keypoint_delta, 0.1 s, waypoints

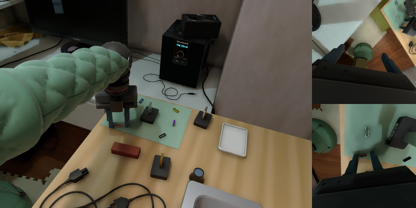R -86 498 471, 1 100 -8, 99 0 10, 36. L -265 223 682, 0 100 0, 23 0 -97, 110. Camera 516, 4 66 75, 100 -5 0

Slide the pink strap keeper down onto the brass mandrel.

R500500491518502481486501548 L501500499
